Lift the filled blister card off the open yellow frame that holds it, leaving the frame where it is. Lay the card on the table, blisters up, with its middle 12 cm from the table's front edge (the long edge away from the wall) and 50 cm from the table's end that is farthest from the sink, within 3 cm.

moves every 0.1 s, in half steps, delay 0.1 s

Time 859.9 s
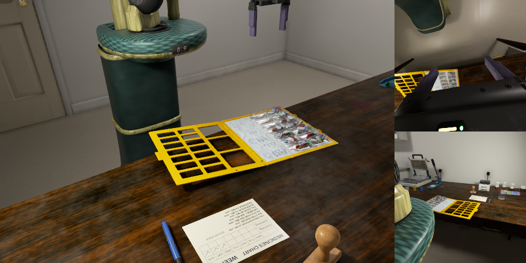C530 R552552491499600500586500551110e501435495

hold
R499502491
R501508478
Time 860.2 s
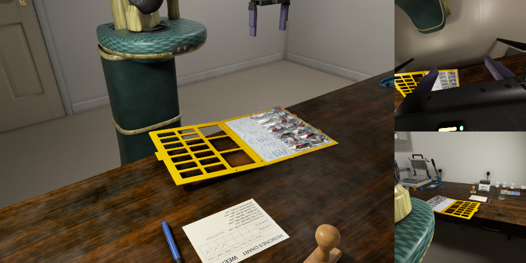C530 R552552491499600500586500551110e501435495

R500516459500502500500
R501524437500504500500
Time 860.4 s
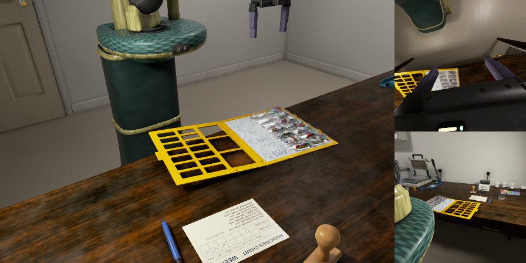C530 R553554488499600500586500551110e502435494

R502530420499504502500
R502534409499506502500
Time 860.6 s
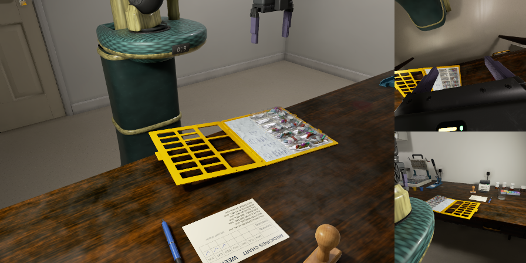C530 R553557480499600500587501549110e503437491

R502536405497506501500
R500536404497506501500
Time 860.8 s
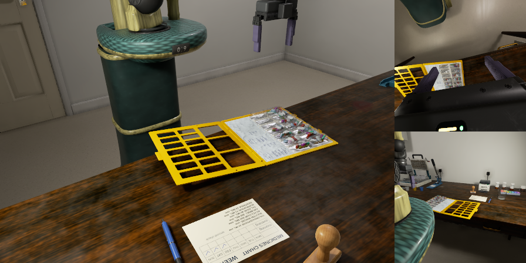C530 R553561470498600500588501547110e506440485

R502536405497506501500
R500538404497506501500
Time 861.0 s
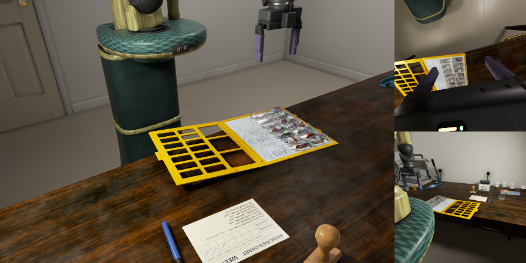C530 R553565460498600500589502545110e508443479

R501542407500506500500
R501544407500506500500
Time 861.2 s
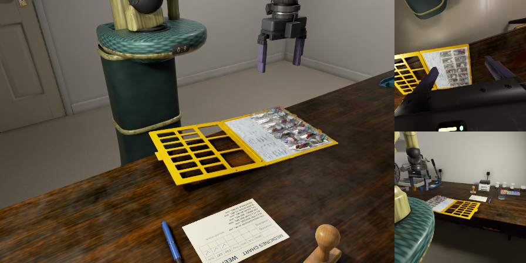C530 R553569449497600499590503543110e511448473

R501548411497506501500
R502552420497506501500
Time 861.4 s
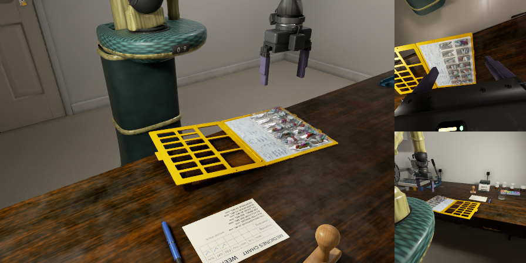C530 R553574439497600500591503541110e512453466

R502554435497506501500
R499552452
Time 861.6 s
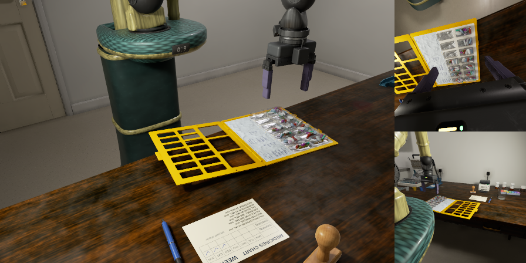C530 R554580431496600499592504539110e514459460

R501542472498504499500
R501530487
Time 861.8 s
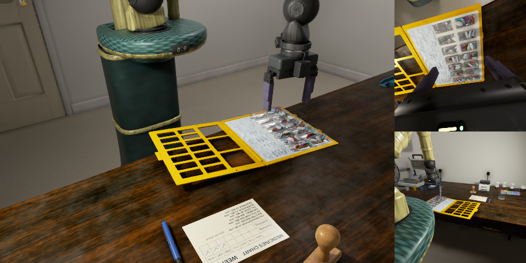C530 R553586426496600499592504538110e516464456

R499518497
R500506500500500500500
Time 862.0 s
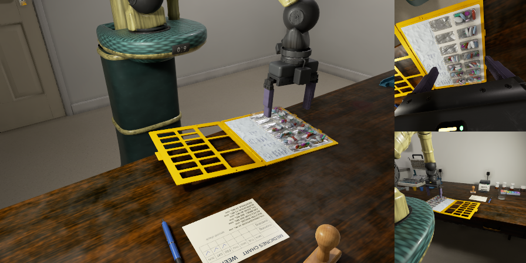C530 R554589425496600498593504537110e518467454

hold
hold
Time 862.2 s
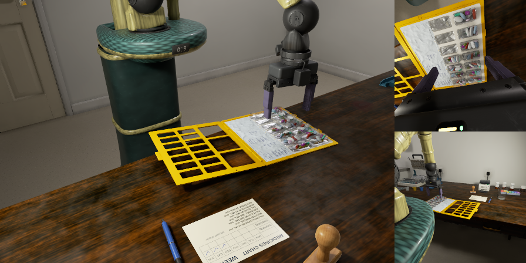C530 R554589425496600498593504537110e518468454

R499502502
R500512500
R502522501
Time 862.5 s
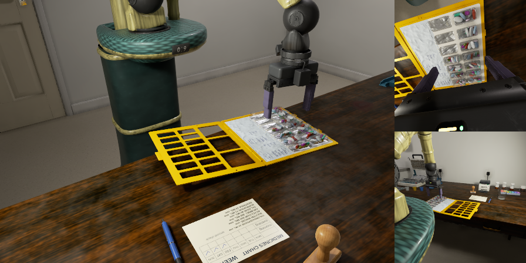C530 R554589425496600498593504537110e518468454

R503532499
R503534499
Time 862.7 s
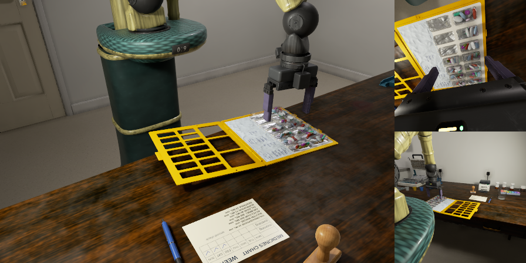C530 R554592425496600498593504537110e519470453

R500528500
R500520500
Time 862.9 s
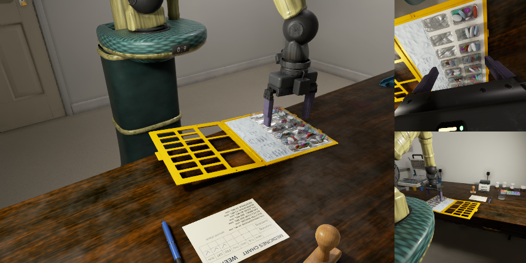C530 R554596425496600499593504537110e520472452

R499514502
R500510500
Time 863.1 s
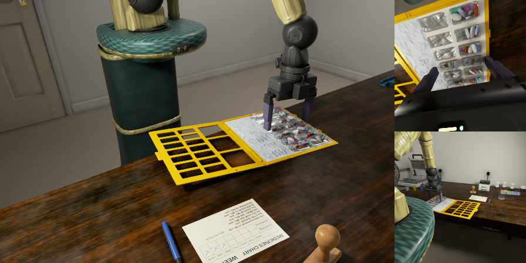C530 R554598425496600498593504537110e521474452

hold
hold
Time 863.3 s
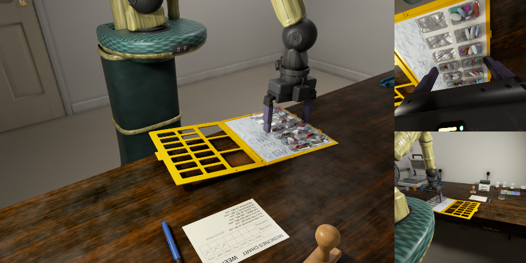C530 R554599425496600498593504537110e522475452

R500498500500500500497
hold
hold
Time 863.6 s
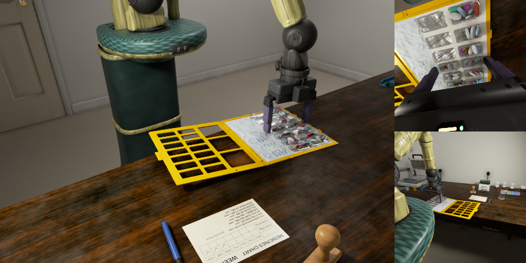C530 R554599425496600498593504537110e522475451

hold
hold
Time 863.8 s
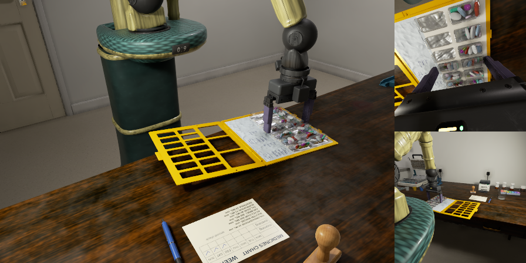C530 R554599425496600498593504537107e522475451

R499500502500500500497
hold
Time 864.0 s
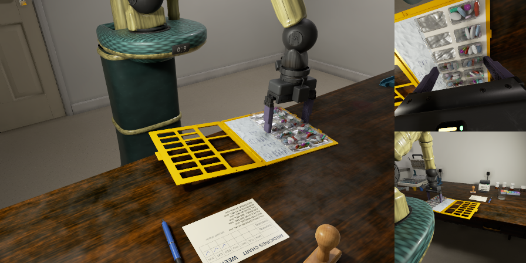C530 R554599425496600498593504537104e522475451

R500500500500500500497
hold
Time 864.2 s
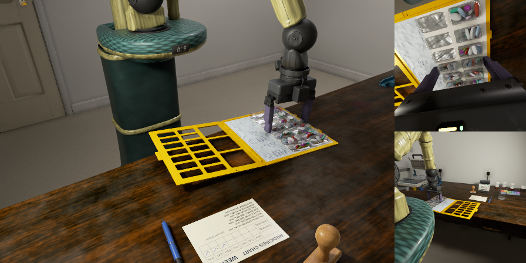C530 R554600425496600498593504537103e522475452

hold
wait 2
R500492500
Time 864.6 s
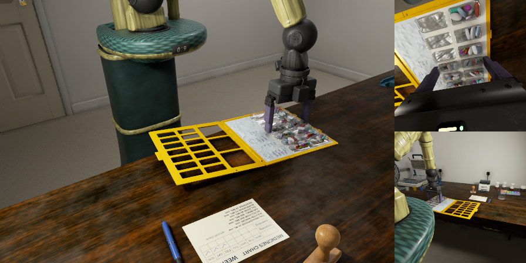C530 R554600425496600498593504537103e522475451

R500482500
R500470500
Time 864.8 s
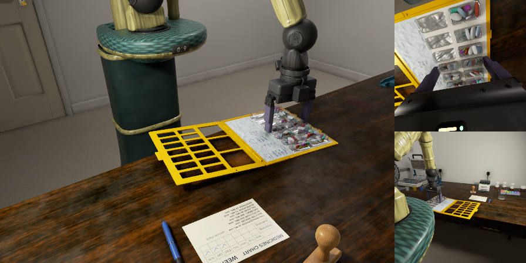C530 R554599425496600498593504537103e522475452

R497464501
R497466501
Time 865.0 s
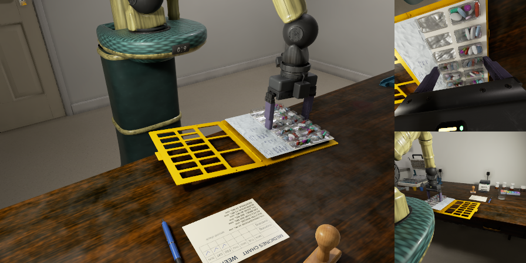C530 R554596425496600498593504537103e521473452

R500472500
hold
